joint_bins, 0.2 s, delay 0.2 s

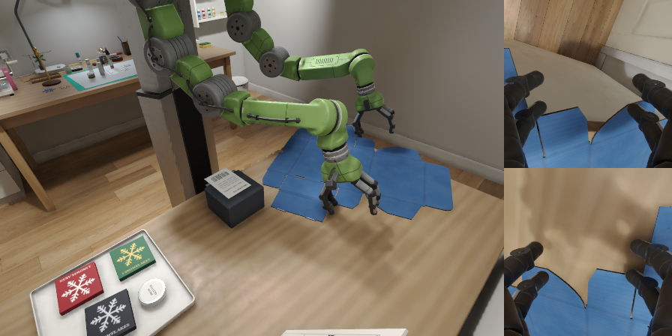R joints 4 2 41 53 155 88 -30, 630 -227 34, 37 -1 -93, -93 -1 -37, 90, tips 18 -54 146, 18 52 147, -18 51 147, -18 -54 147. L joints 2 7 25 67 154 92 -30, 627 215 28, 38 0 -93, 93 0 38, 91, tips 18 54 147, 18 -54 147, -18 -55 147, -18 54 147. Torso joints 750. Base. Camera 666 -798 554, -40 70 -59, 89 46 -6

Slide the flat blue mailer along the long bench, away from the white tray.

127 124 129 131 127 129 128 196 128 128 128 128 129 127 128 129 128 128 128 128 129 125 129 130 128 129 126 187 128 128 128 128 128 128 128 128 128 128 128 128 128 128 128 128
